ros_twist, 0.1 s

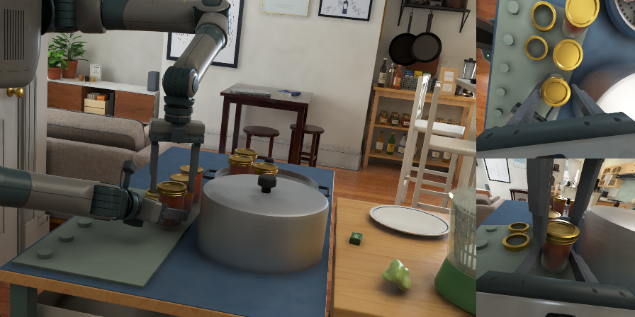R 574 183 42, -5 94 -34, 100 5 0, 65. L 574 177 109, 0 0 -100, 67 74 0, 82. Base. Camera 1390 -833 535, -51 82 -25, 83 55 10

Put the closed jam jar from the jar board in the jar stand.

right_twist: {linear: {x: 0.000, y: 0.000, z: 0.000}, angular: {x: 0.00, y: 0.00, z: 0.00}}
right_gripper: {position: 0.057}
left_twist: {linear: {x: -0.002, y: 0.001, z: -0.003}, angular: {x: -0.01, y: 0.00, z: 2.04}}
left_gripper: {position: 0.082}
cmd_vel: {linear: {x: 0.000, y: 0.000}, angular: {z: 0.00}}
